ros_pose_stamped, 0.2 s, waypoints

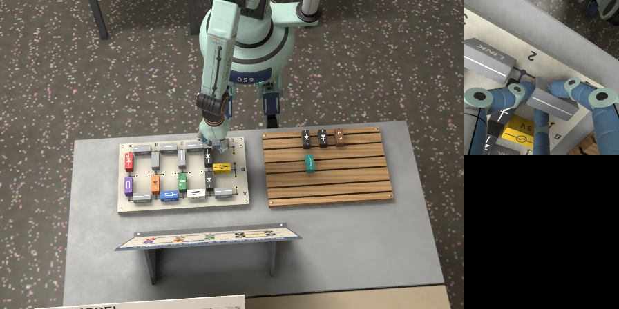R 325 -132 842, -1 0 -100, 1 100 0, 22, tips 0 -18 145, 17 9 145, -17 9 145. Base. Camera 1230 -128 2478, -46 2 -89, 7 100 -1
pose: {position: {x: 0.3255, y: -0.1320, z: 0.8419}, orientation: {x: -0.003, y: -1.000, z: -0.001, w: 0.004}}
gripper: {position: 0.0219}
thumb: {thumb_x: 0.0000, thumb_y: -0.0180, thumb_z: 0.1453}
index: {index_x: 0.0170, index_y: 0.0094, index_z: 0.1452}
middle: {middle_x: -0.0170, middle_y: 0.0095, middle_z: 0.1453}
base: {forward: 0.0000, left: 0.0000, turn_left: 0.000}

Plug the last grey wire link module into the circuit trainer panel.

pose: {position: {x: 0.3254, y: -0.1321, z: 0.8328}, orientation: {x: -0.003, y: -1.000, z: -0.001, w: 0.003}}
gripper: {position: 0.0071}
thumb: {thumb_x: 0.0000, thumb_y: -0.0013, thumb_z: 0.1366}
index: {index_x: -0.0068, index_y: -0.0027, index_z: 0.1306}
middle: {middle_x: 0.0072, middle_y: -0.0031, middle_z: 0.1306}
base: {forward: -0.0001, left: 0.0000, turn_left: 0.000}
